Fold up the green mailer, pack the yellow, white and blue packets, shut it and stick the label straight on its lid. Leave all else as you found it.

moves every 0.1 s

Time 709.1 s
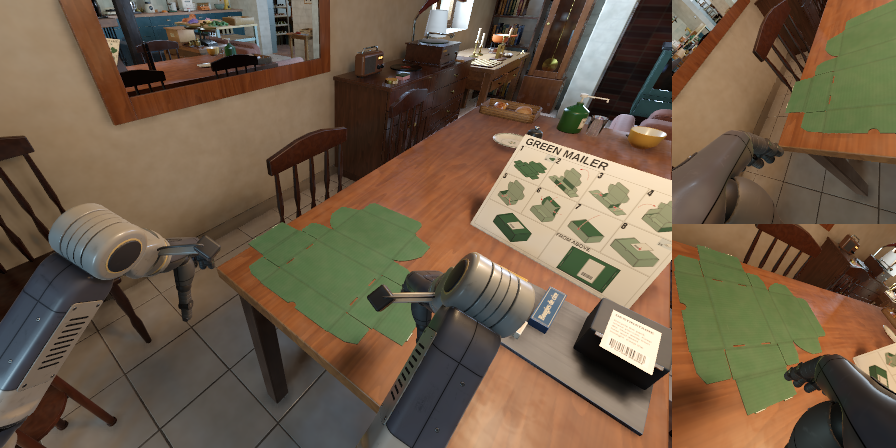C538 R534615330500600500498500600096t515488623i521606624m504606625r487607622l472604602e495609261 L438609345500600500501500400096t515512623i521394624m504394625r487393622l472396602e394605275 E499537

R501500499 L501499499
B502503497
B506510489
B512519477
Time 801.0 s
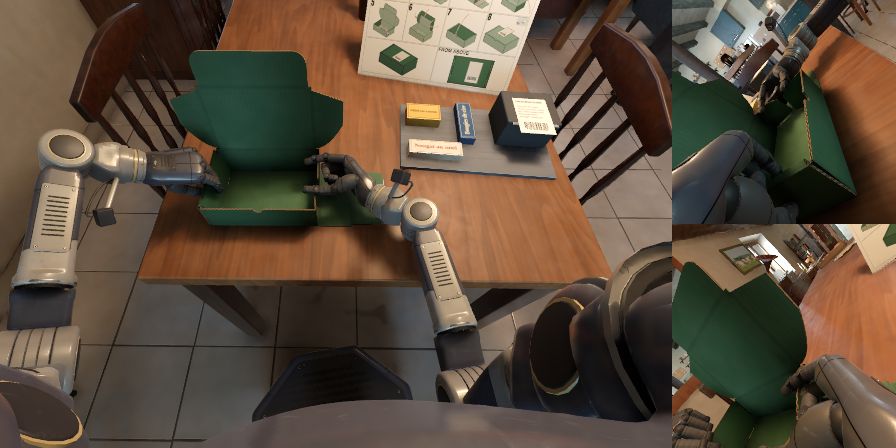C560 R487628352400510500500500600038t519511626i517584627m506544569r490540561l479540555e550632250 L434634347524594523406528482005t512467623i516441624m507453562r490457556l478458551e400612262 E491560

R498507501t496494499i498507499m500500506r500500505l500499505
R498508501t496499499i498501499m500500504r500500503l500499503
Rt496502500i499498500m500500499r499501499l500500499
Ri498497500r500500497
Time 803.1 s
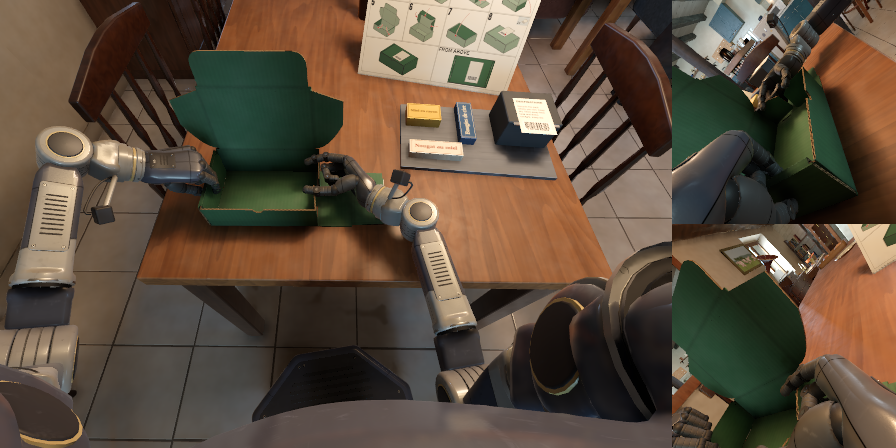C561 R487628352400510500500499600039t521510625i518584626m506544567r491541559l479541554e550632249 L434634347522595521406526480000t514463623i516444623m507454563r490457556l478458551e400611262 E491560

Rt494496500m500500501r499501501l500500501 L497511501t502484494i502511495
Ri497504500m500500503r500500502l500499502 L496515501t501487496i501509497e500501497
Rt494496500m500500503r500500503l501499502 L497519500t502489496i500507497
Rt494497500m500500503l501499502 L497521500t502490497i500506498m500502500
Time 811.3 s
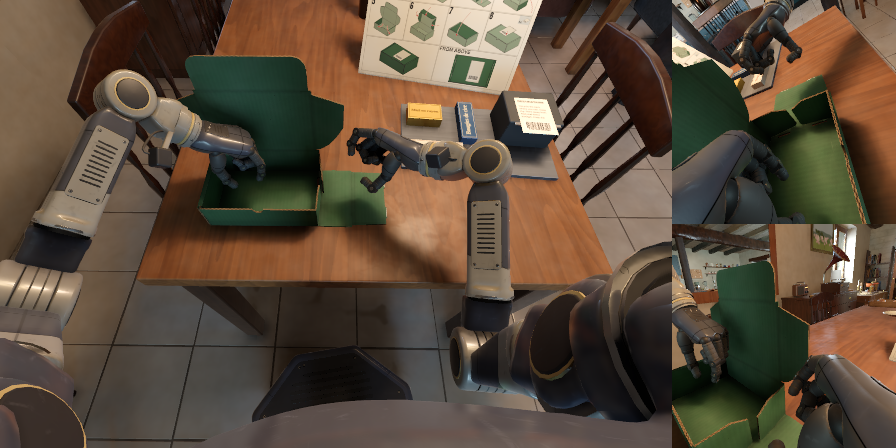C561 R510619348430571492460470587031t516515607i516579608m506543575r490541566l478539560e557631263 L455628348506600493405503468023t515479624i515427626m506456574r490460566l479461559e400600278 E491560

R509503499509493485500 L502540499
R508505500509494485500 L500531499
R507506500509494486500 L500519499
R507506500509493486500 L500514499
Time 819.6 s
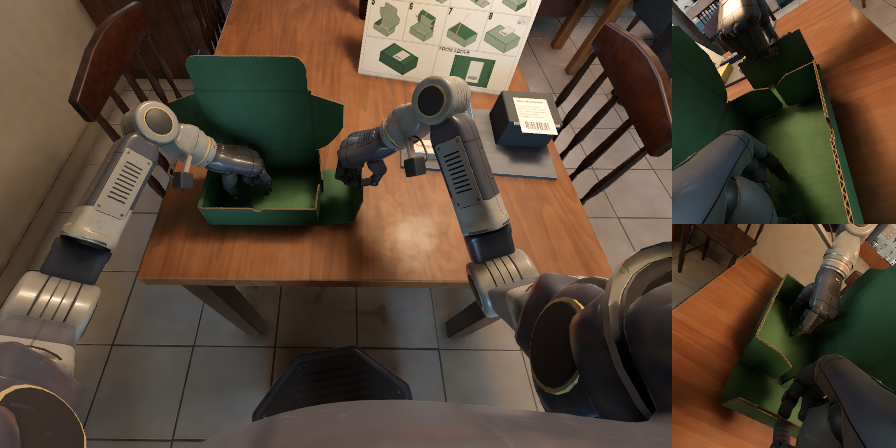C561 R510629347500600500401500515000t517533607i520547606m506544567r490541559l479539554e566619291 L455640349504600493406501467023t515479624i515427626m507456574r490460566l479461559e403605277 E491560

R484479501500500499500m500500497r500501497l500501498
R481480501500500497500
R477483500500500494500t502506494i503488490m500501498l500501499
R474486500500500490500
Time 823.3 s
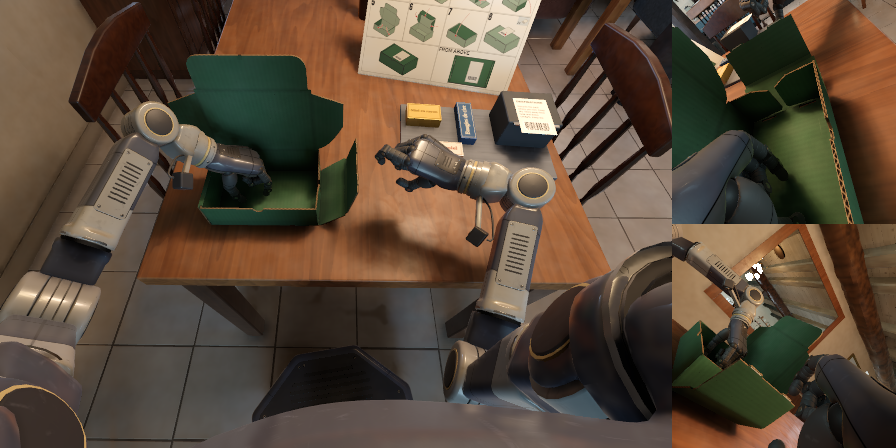C561 R525619347440568542433428520031t516516607i516579608m506544574r490540566l479539559e553631257 L455641349504600493406501467023t515479624i515427626m507456574r490460566l479461559e403605277 E491560

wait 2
Rt500499503i499502505
Rt501492511i498510513
Rt502483516i499520516 Li500500499
Rt497476512i501521510
Rt499481504i502511503
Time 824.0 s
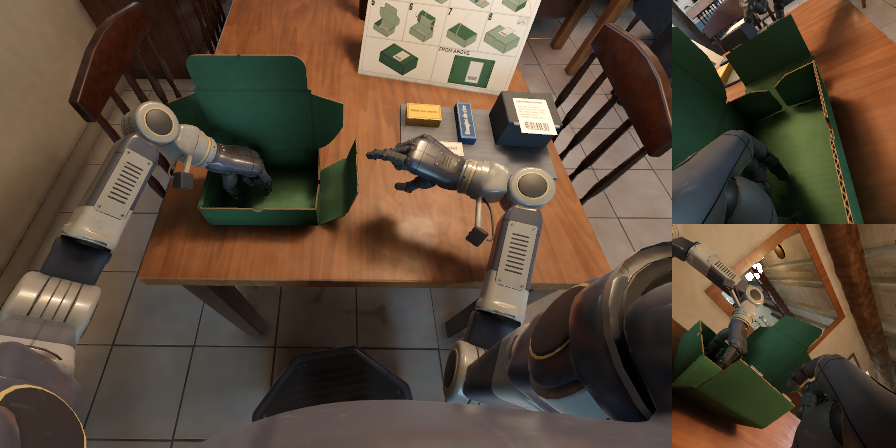C561 R525619347440568542433428520059t517498624i514600625m506544574r490540566l479539559e553631257 L455641349504600493406501467022t515479624i515427625m507456574r490460566l479461559e403605277 E491560

Rt499491500i501505499
Rt500496499
Lt498502500
Ri500501500
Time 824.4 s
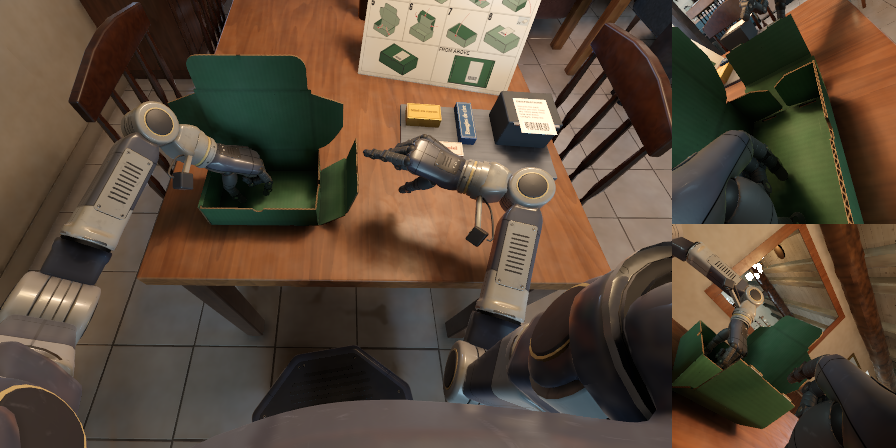C561 R525619347440568542433428520071t515488623i515605624m506544574r490540566l479539559e553631257 L455641349504600493406501467023t515479624i515427625m507456574r490460566l479461559e403605277 E491560

hold
R498501500t500506502i499487502 Li500500501
R494502501499499501500t500512502i499488502
R490504502499499502500t500511501i500488501
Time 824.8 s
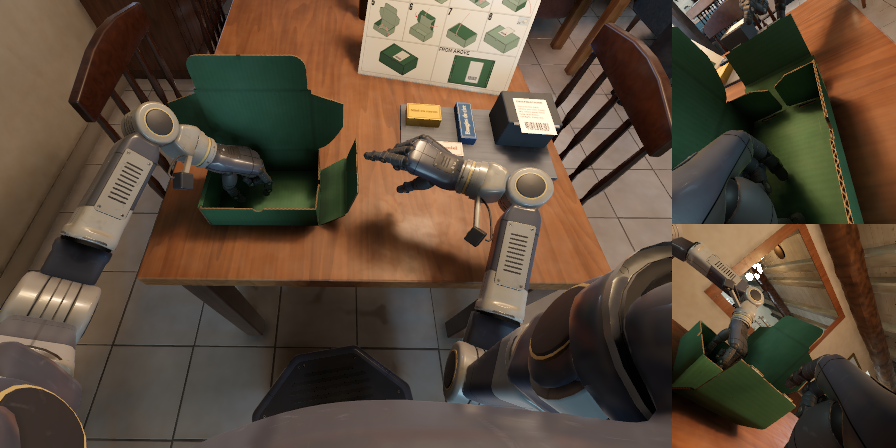C561 R524619347439568541434428520061t515493625i515595626m506544574r490540566l479539559e553631257 L455641349504600493406501467023t515480624i515427625m507456574r490460566l479461559e403605277 E491560

R490506502500499503500t500511500i500490500 Lt500495500i501506499
R491508501t500509500i500490500 Lt500489499i501511498m500500497r500500497l500500497
R493509500500500501500t500510500i500497500 Lt501490499i501510498l501500497
R493511500500500501500t500503500i500497500 Lt499501501i499495501m500500501r500500501l500500501
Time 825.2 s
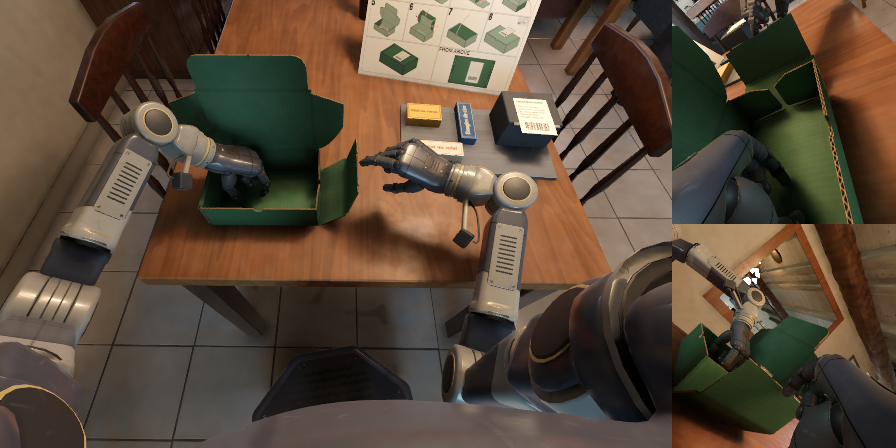C561 R520622347437566541436426519043t515507625i515585626m506544574r490540566l479539559e552632255 L454641349504600493406501467016t516477624i516436624m507456571r490460563l479461557e403605277 E491560

R492511500499499501500t500502500 Lt499503501l500500502
R488510500499499501500t500499500i500501500 Lt499504501
R482510500497498501500t500513499i501488499m500500499r500500499l500500499 Li500495500l500500501
R476508500496496500500t502529495i503473495m500500497r500500497l500500497 Lt499503501
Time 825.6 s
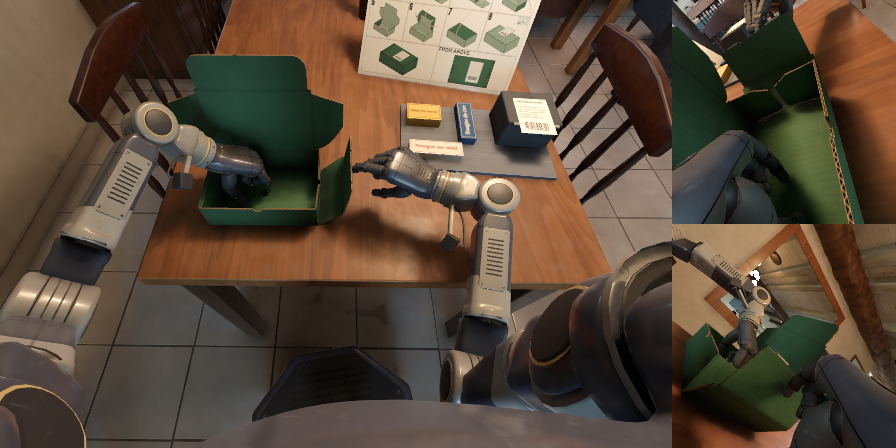C561 R514627347435565538437425520037t515510625i515581626m506544574r490540565l479539559e551632254 L455641349504600493406501467021t516479624i515429625m507456574r490460566l479461559e403605277 E491560

R474505501496496499500t500500499i500502500m500500499r500500499l500500499 Li500496500
R474504501496496498500t500490501i499514501m500500501r500500502l500500501
R473501501496496497500i498522502r500500502 Li500501500
R473499501496496495500i499513499
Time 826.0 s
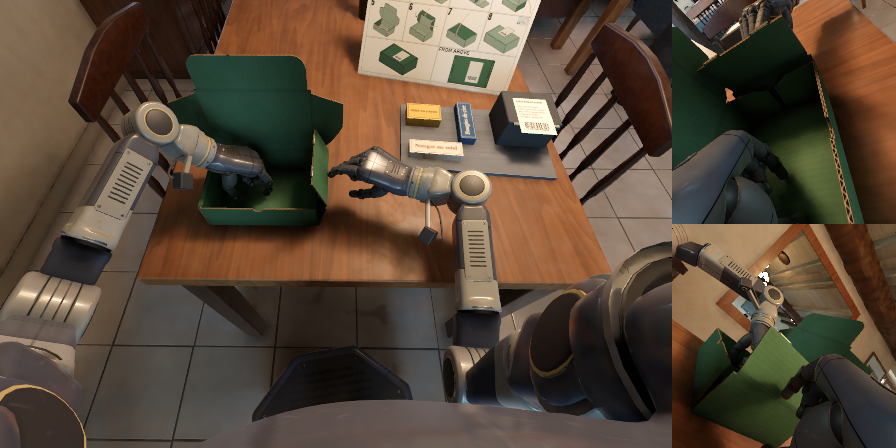C561 R503629347434570529433428520036t515512625i515583626m506544574r490540566l479539559e553631257 L455641349504600493406501467024t515480624i515426625m507456574r490460566l478461560e403605277 E491560

R472497501496496492500
R472496501496497490500
R471496500497498489500i501501500
R475497501498499491500i501498501 Lt499502501
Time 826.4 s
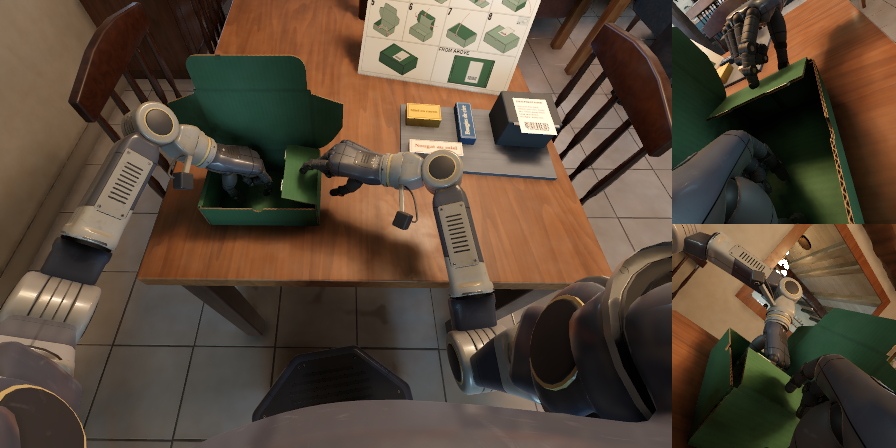C561 R491627347443579522423440521041t515511625i514590624m506544574r490540566l479539559e556630265 L455641349504600493406501467023t515480624i515427625m507456574r490460566l478461560e403605277 E491560

R486498500499499495500i501496501 Lt498502502
R495500500i501495501
Ri501495501
Ri501495500
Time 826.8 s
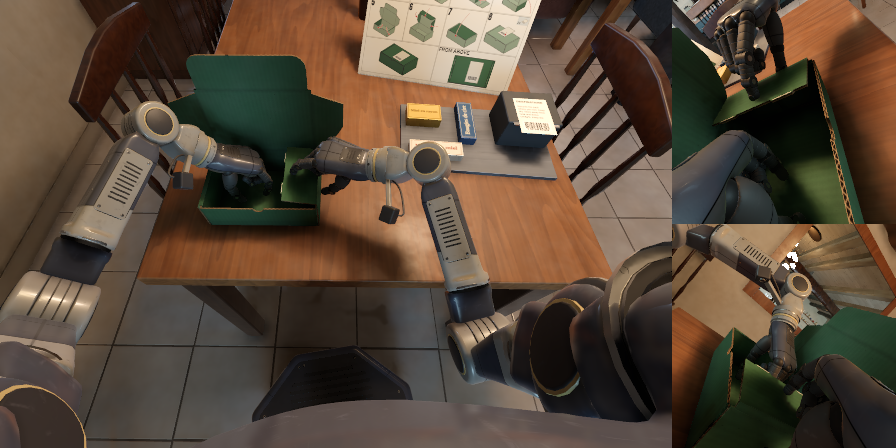C561 R488627348447582521421443521040t515511625i515587625m506544574r490540566l479539559e557630268 L455641349504600493406501467023t515479625i515427625m507456574r490460566l478461560e403605277 E491560

Ri501495500
Ri501495500
Ri501495500 Lt498503500
R500501500500500499500i501496500
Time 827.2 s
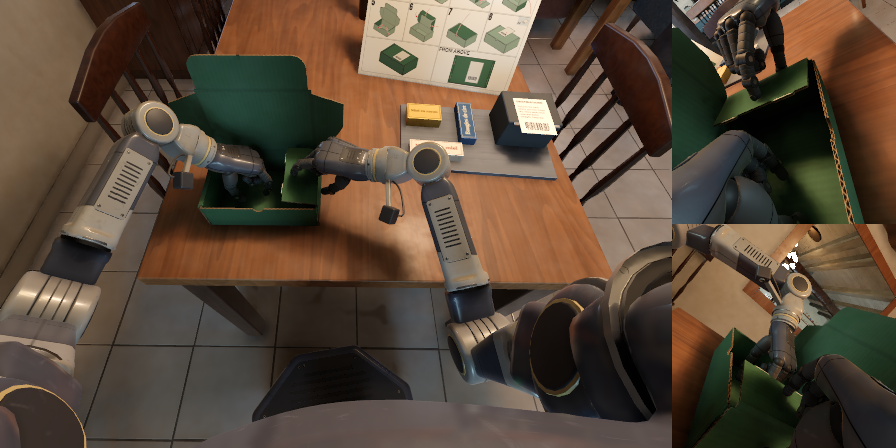C561 R488627347446582521421443521039t515511625i515585625m506544574r490540566l479539559e557630268 L455641349504600493406501467023t515479625i515427625m507456574r490460566l478461560e403605277 E491560

R498502500500500495500t499503500i500494500e505499505
R494503499500500489500
R494504499500500487500i500499500
R496504499500500489500t500503499i500501500
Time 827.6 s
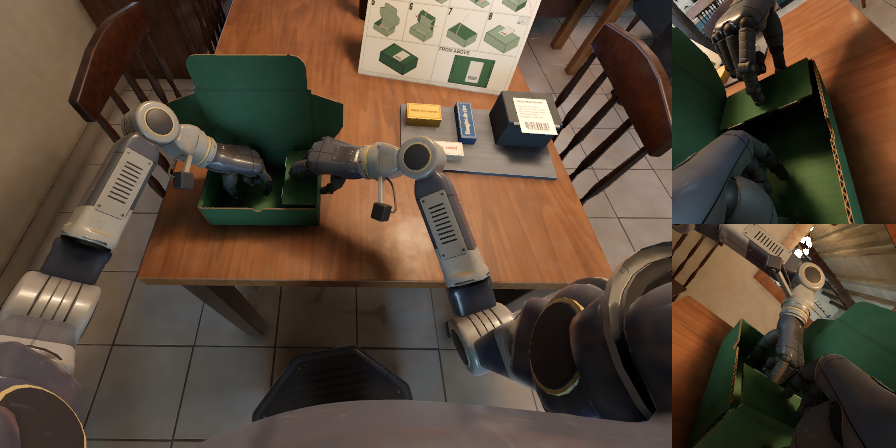C561 R486628347458588521414454521035t514513625i514582625m506544574r490540566l479539559e558629272 L455641349504600493406501467023t515480625i515427625m507456574r490460566l478461560e403605277 E491560

R497503500500500492500t501506499i501492500
R498503500500500493500t501504500m500500499r500500499l500500499 Lt498502500
R498503499500500494500t501505500i501490500m500500498r500500498
R498502499500500496500t501507499i501492499l500500498
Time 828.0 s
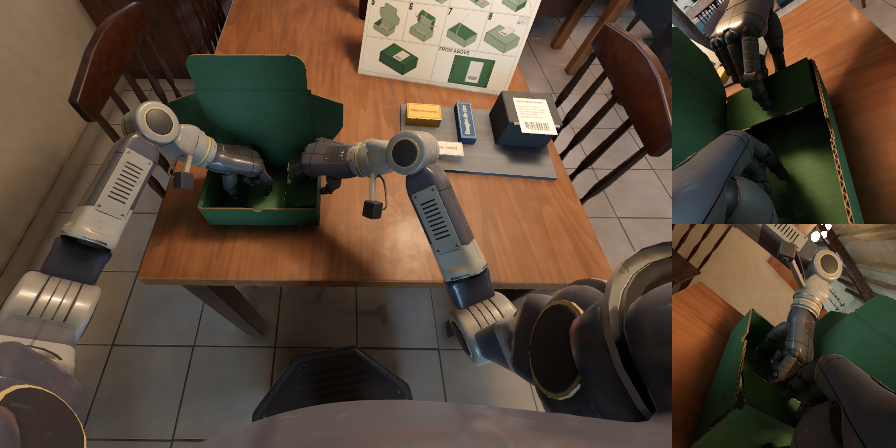C561 R486629347468592521409463521030t514516624i515578625m506544573r490540565l479539558e559628275 L455641349504600493406501467023t515480624i515427625m507456574r490460566l478461560e403605277 E491560

R499502499500500497500t502508499i501493499m500500498
R501503499500500497500t502508499
R501503499500500498500
R501502499500500498500t502507500i500494500
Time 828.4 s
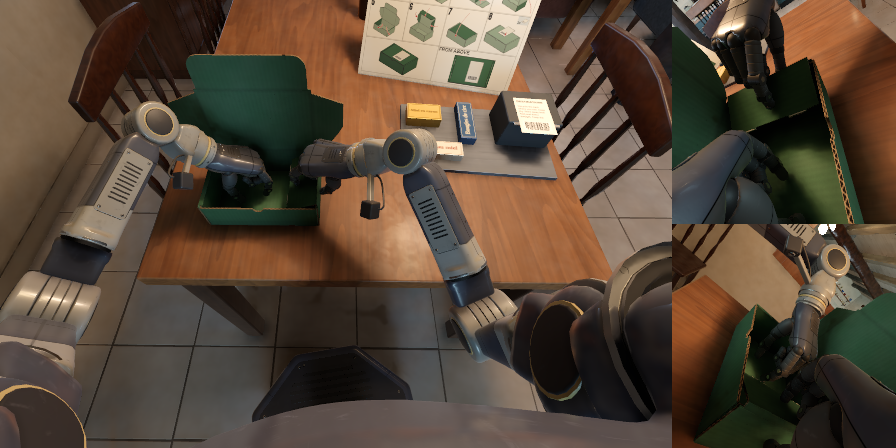C561 R487630347472594521408467521025t514519624i515575625m506544571r491540564l479539557e559628276 L455641349504600493406501467023t515480624i515427625m507456574r490460566l478461560e403605277 E491560

R501502499i500493500
R501503500500500499500i500493499
Rt503505500i501492499 Lt498502501
hold
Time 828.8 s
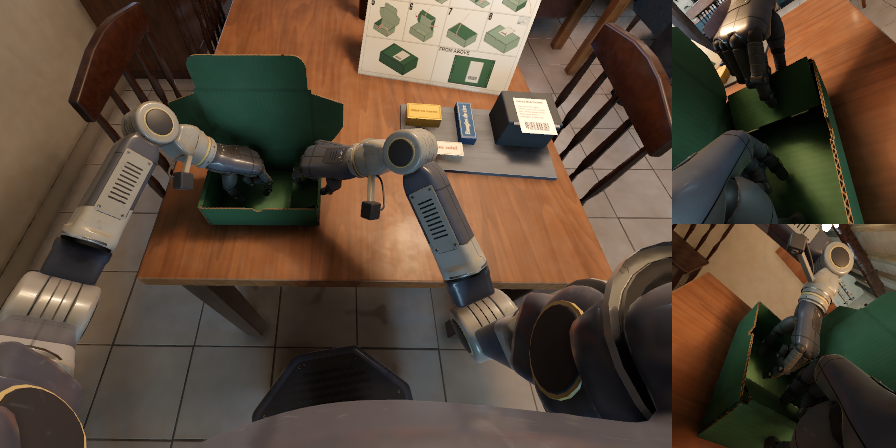C561 R488631347473594521407469521021t514522624i515572625m506544571r491540564l479539557e559628276 L455641349504600493406501467023t515479624i515427625m507456574r490460566l478461560e403605277 E491560

Rt503505499i501494499
hold
hold
R497501500
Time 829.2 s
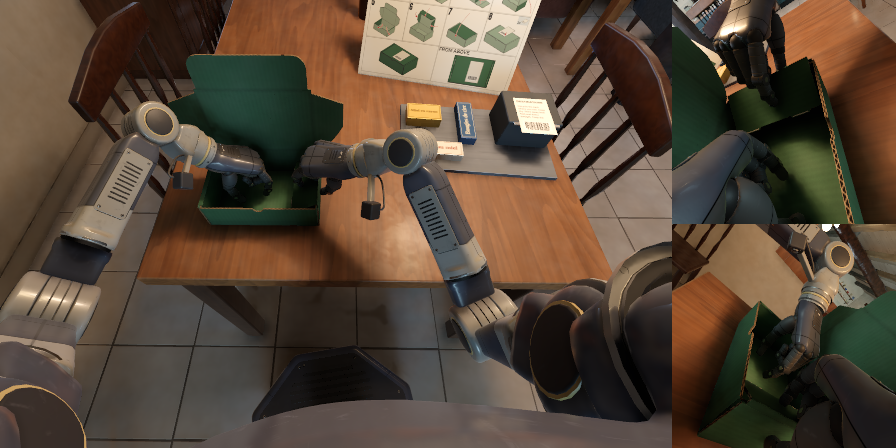C561 R488631347473594521407469521020t515522624i515571625m506544571r491540564l479539557e559628276 L455641349504600493406501467023t515479624i515427625m507456574r490460566l478461560e403605277 E491560

R495500500
R495500500i500497500
Rt503508499i500496499r500501499 Lt498502501
Rt503510499
Rt503511498i500495499m500500499
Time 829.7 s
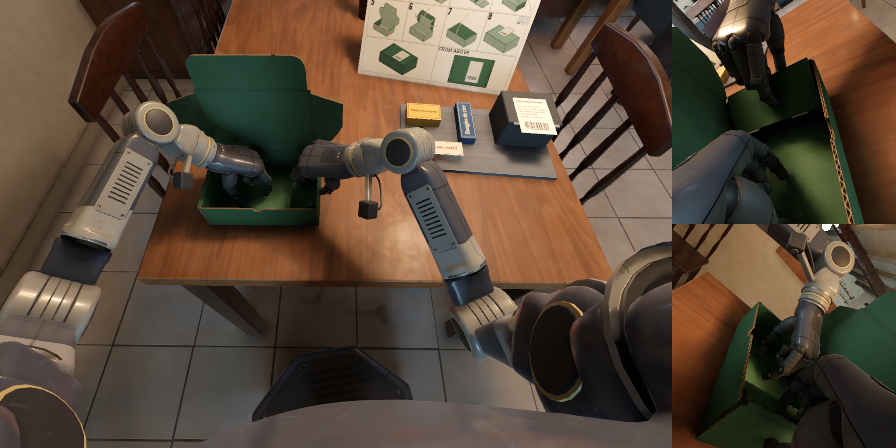C561 R487630347474594521407469521021t514520624i515569625m506544571r491541563l479539557e559627276 L455641349503600493406501467023t515480624i515427625m507456574r490460566l478461560e403605277 E491560

Rt504513498i501494499l500501499
Rt504514498i501493499r499500499
Rt504515497i501492498m500500499
R498501500t504516497i501492498 Lt498501501
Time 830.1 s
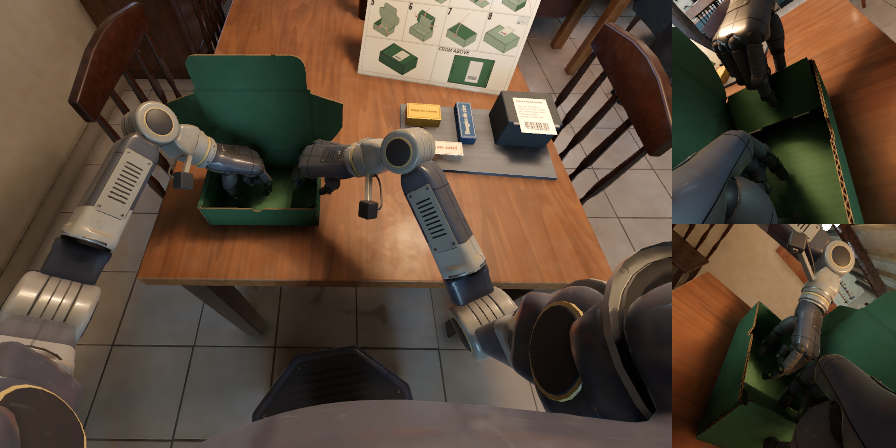C561 R487630347474594521407469521019t514521624i516567624m507544570r490541562l478540556e559627276 L455641349503600493406501467024t515480624i515427625m507456574r490460566l478461560e403605277 E491560

R500502499t504517496i501492498r500500499l501500499
R502503499t504517496i501492498m500500499
R502503499t504519495i501488497 Lt498501501
R502503499t504518496i501487497r500500499
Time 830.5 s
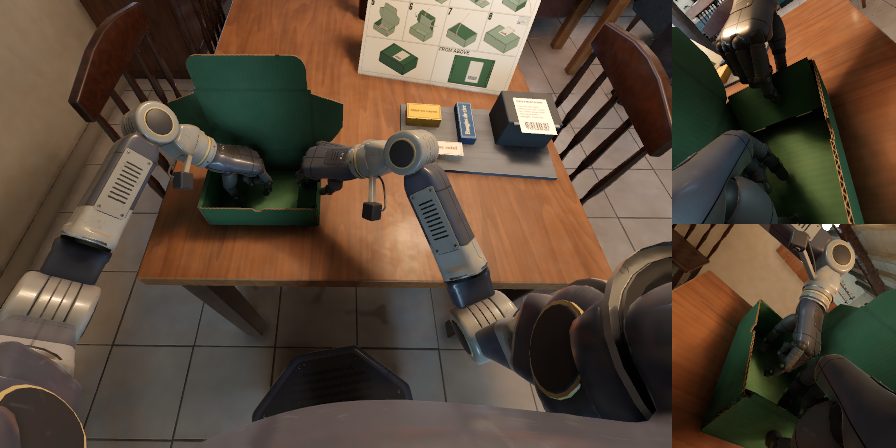C561 R488631347474594521407469521011t515528623i516563624m507544568r490541561l479540555e559628275 L455641349503600493406501467023t515479625i515427625m507456574r490460566l478461560e403605277 E491560

R502503499t504517496i502487497
R502503499t504517495i502488496l500500499
R503505499500500499500t504517495i502484495m500500499
R503506499499500498500t504517495i502482494r500501499
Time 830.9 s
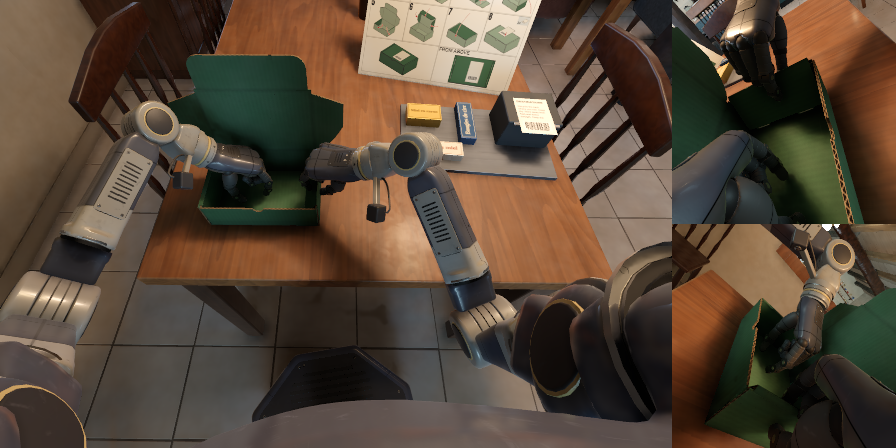C561 R490632346474594521407469521004t515534622i516562624m507544568r490541561l479540555e559628274 L455641349504600493406501467022t515479625i515427625m507456574r490460566l478461560e403605277 E491560

R502507499499500497500t504517494i503479492
R501507500i504477491
R501507500499500498500t505516494i504475490r500500499 Lt498503500
hold
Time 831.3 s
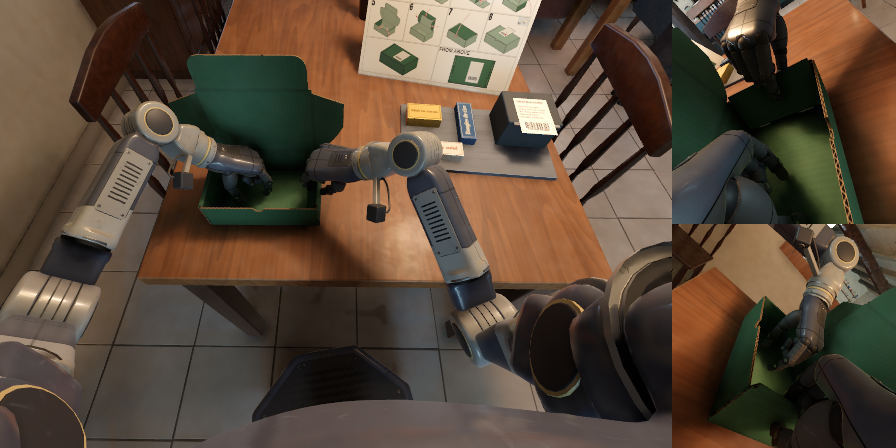C561 R491632346476595521406472521002t515537622i515563624m507544567r490542560l478540554e559628274 L455641349504600493406501467022t515478625i515427625m507456574r490460566l478461560e403605277 E491560

Rt505518493i505473488m500500499l500500499
hold
Rt506520492i505472487
Ri505471487r500501499l501501499 Lt498503500
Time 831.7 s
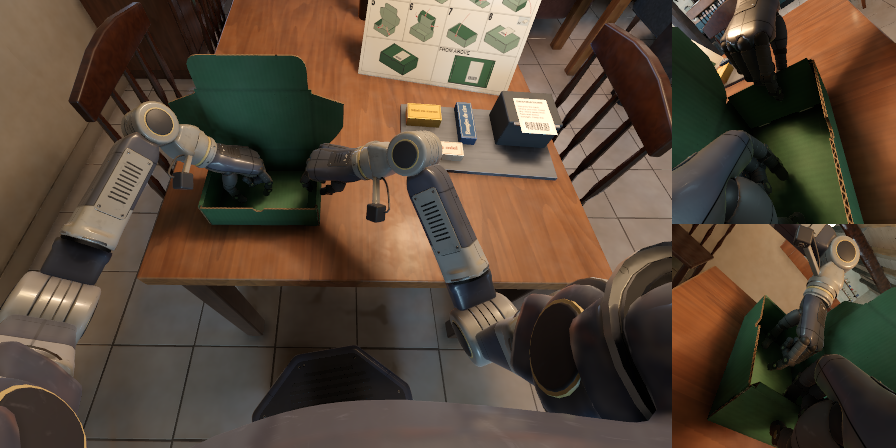C561 R491632346476595521406472521001t515537622i516562624m507544566r490541559l478540554e560628275 L455641349504600493406501467022t515479624i515427625m507456574r490460566l478461560e404605277 E491560

Rt506521491i505470486m500500499 Lt498503501
hold
R501507500t506523490i506469485
R501509500i507468484r500500499 Lt498504501
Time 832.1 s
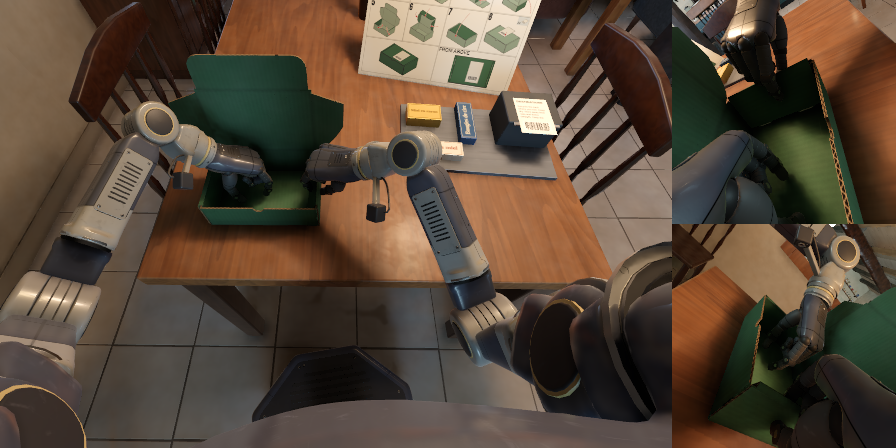C561 R491633346476595521406472521001t515538622i516562624m507544565r490542558l479541553e559628275 L455641349504600493406501467023t515479624i515427625m507456574r490460566l478461560e404605277 E491560

R501511500t507524489i507467483m500500499
R500513500
R500514500t505528486i507466483m500500499l500500499
R501514500
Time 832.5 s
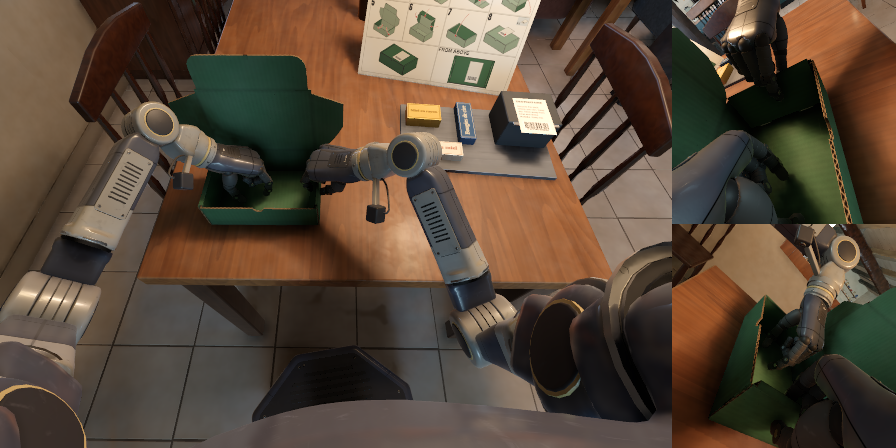C560 R491633347476595522406472521000t515538621i516562624m507545565r490542558l479541553e559628274 L455641350504600493406501467023t514479624i515427625m507456574r490460566l478461560e403605277 E491560

Rt505529485i507465481r500500499
R500514500
Rt506530484i508464480m500499499r499501499
Rt506531483i508463479
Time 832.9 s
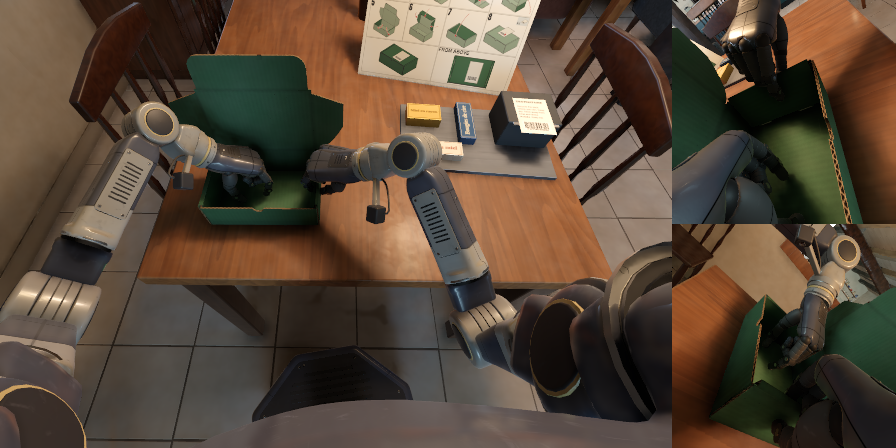C560 R491633347476595522406472521000t514539621i516561624m507546564r490542557l479541552e559628274 L455641350504600493406501467023t514479624i515427625m507456574r490460566l478461560e403605277 E491560

Rt506531482i508462478l500501499 Lt499503501
hold
Lt500503501
R500514500t505528486i507465481m500499499r500500499
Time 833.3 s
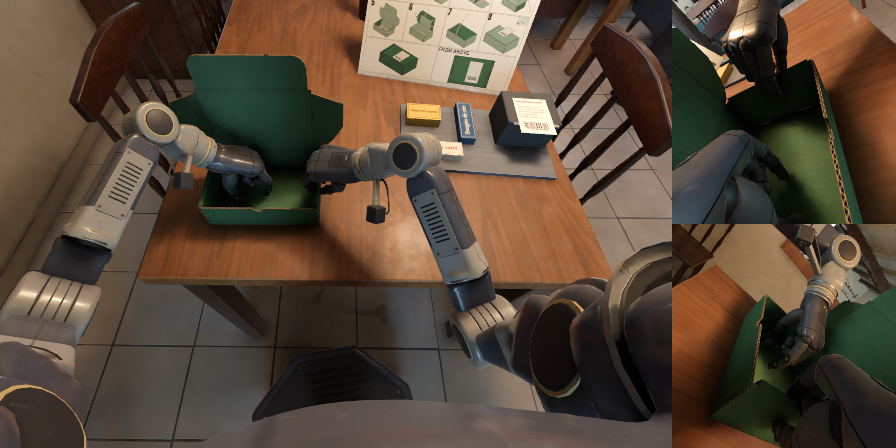C560 R491633347476595522406472521000t514540621i516561624m507546564r489543556l478542551e559628274 L455641350504600493406501467023t514479624i515427625m507456574r490460566l478461560e403605277 E491560

R500517500t504521490i505472486
R500520500t504514495i504478491
R500523500t503510496i503482493
R500525500t502508498i501485495
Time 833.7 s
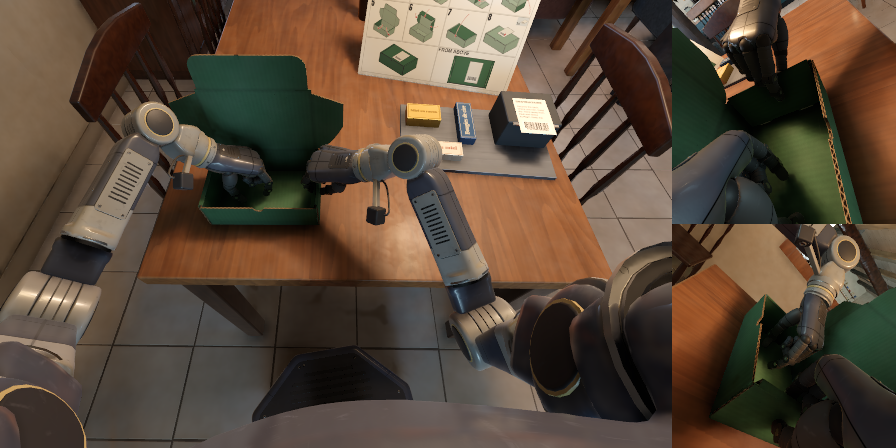C560 R491633347476594523407471521001t514539621i517561624m507548563r490543556l478542551e559629274 L455641350504600493405501467022t514479624i515427625m507456574r490460566l478461560e403606278 E491560

R500525500t502506499i501487496
Rt502504500i501489497 Lt501504501
Rt502504499i501491497
Rt502504499i501494498
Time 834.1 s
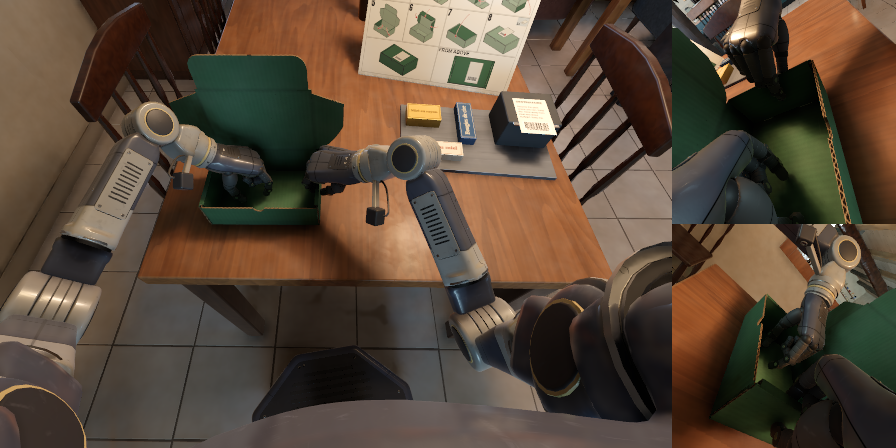C560 R491634347476594523406471521001t513536622i516556623m507548563r490543556l478542551e559629274 L455641350504600493405502467022t514478624i515427625m507456574r490460566l478461560e404606278 E491560

Rt503505499
R501518500t504518494i503484493m500497501r500500501l500499501 Lt501505501
R501513500t506531484i506472483
R501508500t507534482i507470481m500497500
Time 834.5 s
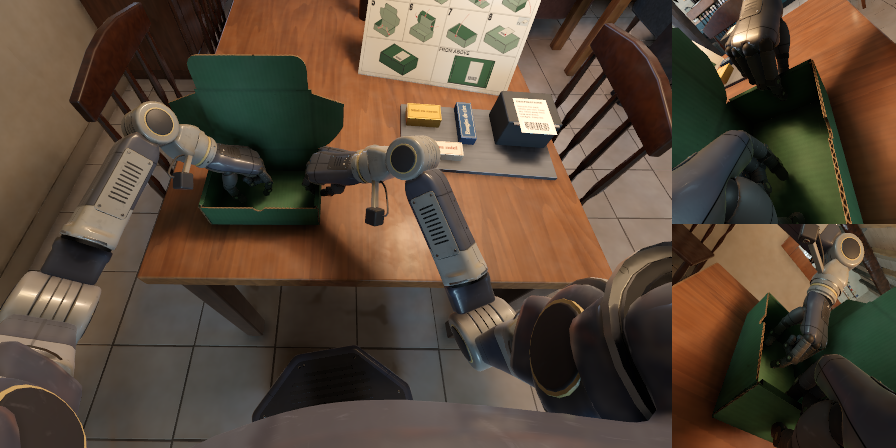C560 R491634347477595522406472521000t513537622i517555623m507548564r490543557l478541551e559628274 L455641350504600493405501467022t515479624i515427625m507456574r490460566l478461560e404605277 E491560

R501504501t508536480i507467479
R501503501m500498500r500500499l501501499
hold
R501503500m500498499
hold
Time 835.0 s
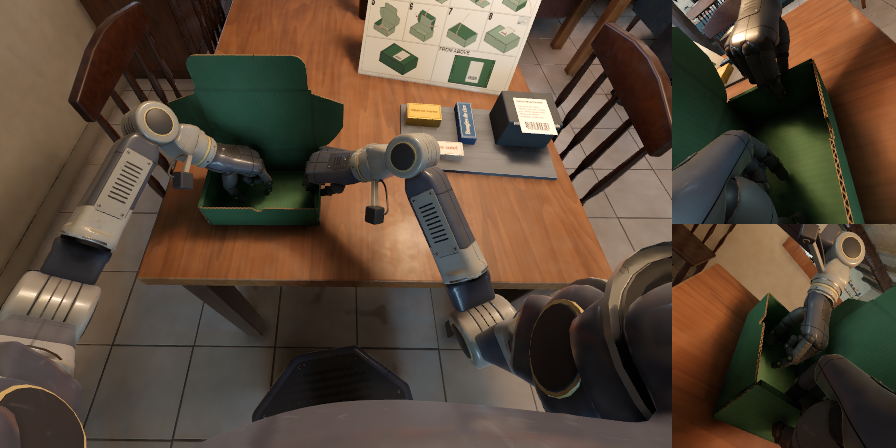C561 R491634346477595521406473521000t513537622i517555623m506547564r490543556l478542551e559628274 L455641349504600493405501467023t516479624i515427625m507456574r490460566l478461560e404605277 E491560

hold
R500500500500500500500
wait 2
Lt499503501
R500500500500500500500
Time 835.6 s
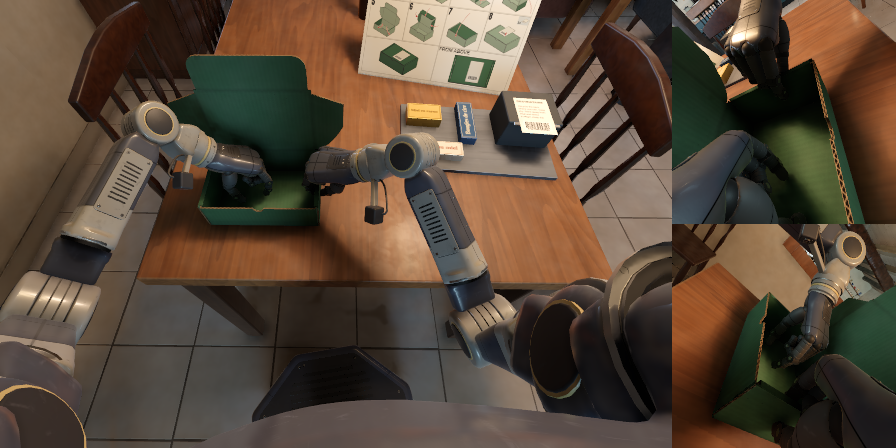C561 R491634346478595521406474521000t513537622i517555623m507546563r490543556l478542551e559628274 L455641349504600493405501467023t516480624i515427625m507456574r490460566l478461560e403605277 E491560

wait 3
Rt507531484i506471483
Rt502514495i502487494 Lt499503501
Rt500499500i500501500m500500501 Lt498503501
Rt500498500i500502500m500501500
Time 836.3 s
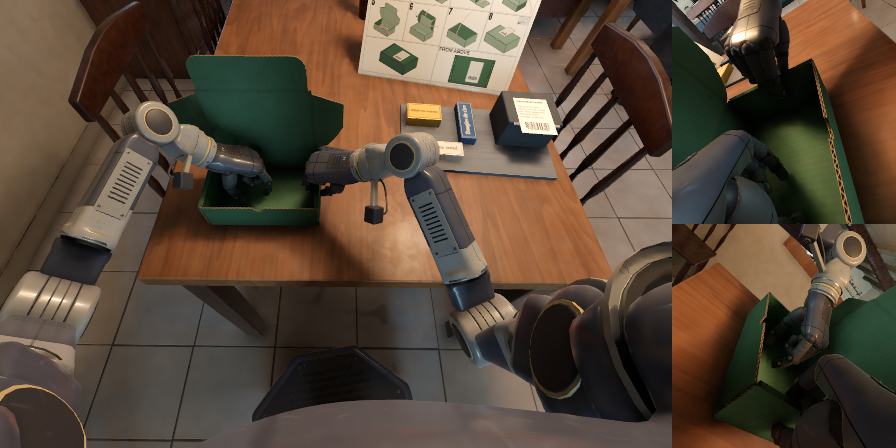C561 R491634346478595521406474521000t512536622i516556624m507546563r490543556l478542551e559628274 L455641349504600493405501467023t515479624i515427625m507456574r490460566l478461560e403605277 E491560

Rt500497500i500503500m500501500
Rt500497500i500503500
Rt501490501i499510501m500500502r500500503l500498503
Rt502491501i499511501m500497505r500499504
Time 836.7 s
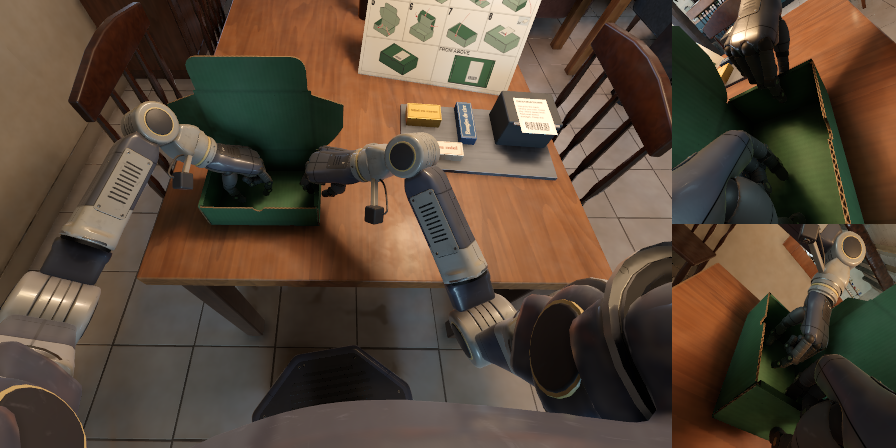C561 R491634346478595521406473521011t513529623i516564624m507546564r490542558l478541552e559628274 L455641349504600493406501467023t515479624i515427625m507456574r490460566l478461560e403605277 E491560

Rt502493502i499507501m500496507r500498507l501498506
Ri499503501m500498509l500500504
Rr500501503l500500502
R500502501500500502500t501499500m499502508r500500502l500500502
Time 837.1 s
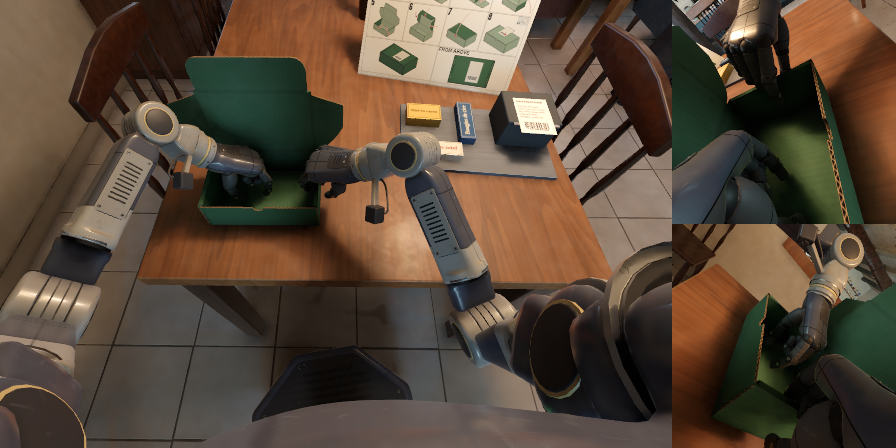C561 R491633346477595522406473521017t514524624i515570626m507543571r490541563l478540557e559628274 L455641349504600493405501467023t515480624i515427625m507456574r490460566l478461560e403605277 E491560

R500501501499500504500m499501507r500500502 L499510499
R499494501499500503500m499501507 L499496499
R497485501m500501505r500499501l500500501 L499476499
R498470500500501498500m500501502r500499501 L499457499t500500499
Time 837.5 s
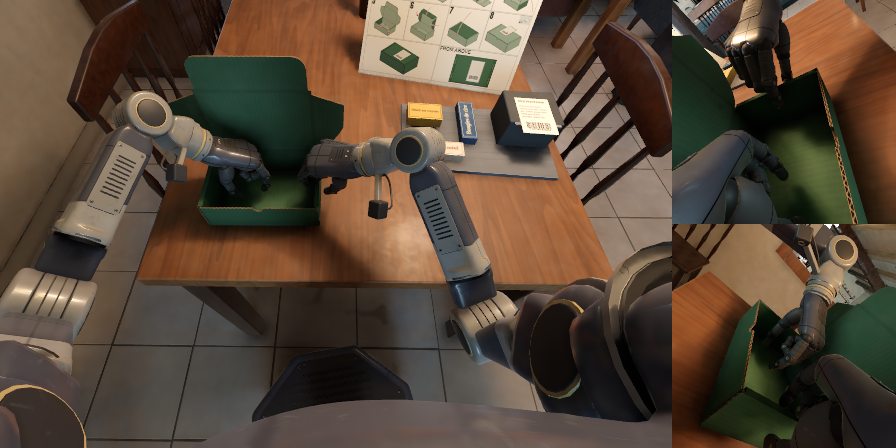C561 R490628346474594521407470521018t515524624i515570626m506544578r490540565l478540559e560628274 L455634348505600493405502467025t514482625i515427625m507456574r490460566l478461560e403604276 E491560

R501459498499502496500m500500499 L500452498500499499500t501498499
R508467496496506495500m500499498l501500501 L497463495497496498500e492485506
R516483494494511495500m500499498 L493477493493492496500
R520492493492514494500m500500498 L489486491490490495500
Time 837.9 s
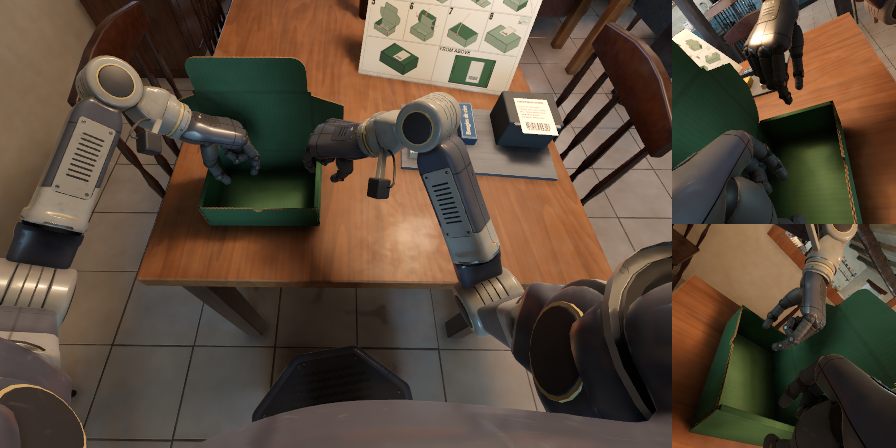C561 R494617345482597518408477531018t515524624i515570626m506543577r490540566l479540559e561624283 L453620347508599488408503461024t515480624i515427625m507456574r490460566l478461560e400599279 E491560

R521493492491514494500 L488488490489489495500
R521492493492514494500m500500498 L487488491489488495500
R521492493492514494500 L488489490490489495500
R521493492492514494500m500500499 L488489490490489495500
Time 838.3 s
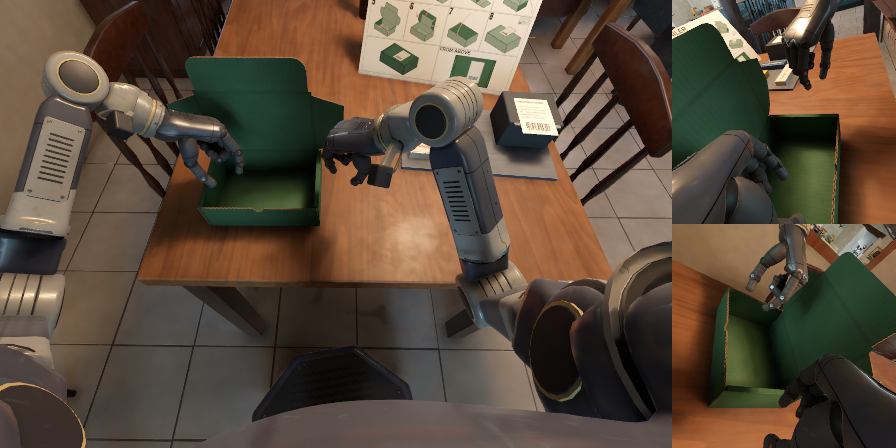C561 R505614341495600506417492556018t515523624i515569626m506543575r490540566l479540560e563622286 L448615342521594473417502444024t515480624i515427625m507456574r490460566l478461560e397599276 E491560

R521493493492514494500 L488489490490489495500
R514495495494510496500 L492493493493493497500
L498497497
R501500499500500499500
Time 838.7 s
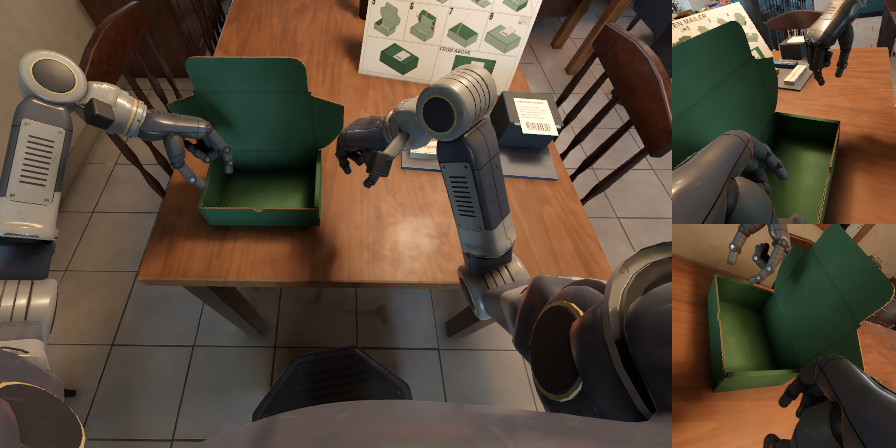C561 R510612339500600500424500565018t515523624i515569626m506543574r490540566l479540560e563621289 L445612340527591468423500437024t515480624i515427625m507456574r490460566l478461560e396599274 E491560

L501500500500500500500
hold
Rt500498501i500504501m500500502
Rt500488502i502515502m499503517
Rt500476501i504526501m498522540
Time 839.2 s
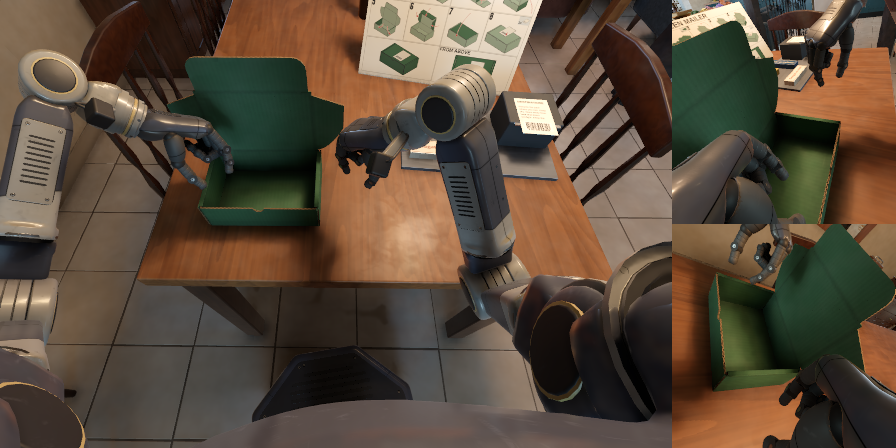C561 R510612339500600500424500565021t515522625i515572626m506543576r490540566l479540560e563621289 L445612340527591467423500436024t515480624i515427625m507456574r490460566l478461560e396599274 E491560

Rt500470499i504526499m499545546
Rt500476497i506521496m501554530
Ri505511497
Rm502522501
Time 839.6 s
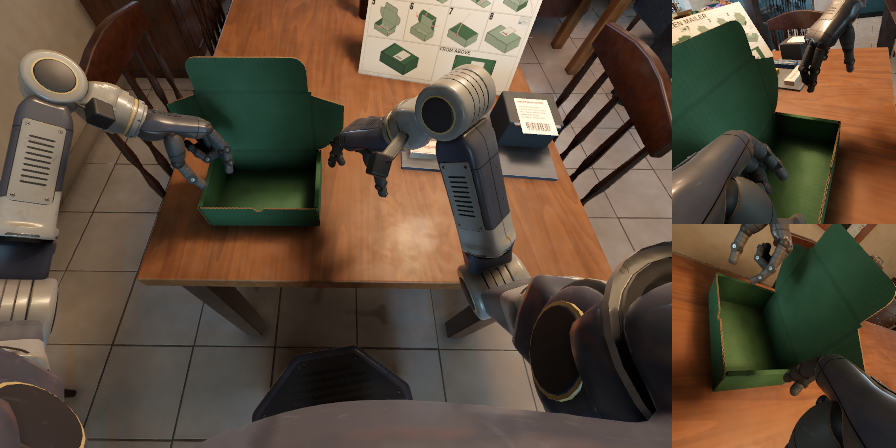C561 R510612339500600500424500565096t515489623i522604625m506597626r490540566l479540560e563621289 L445612340527591467423500437024t515480624i515427625m507456574r490460566l478461560e396599274 E491560

hold
R501500500m500505500 L500500499
R510501514503496499500 L494501499498496496500
R523502532507491497500 L486502501496491491500
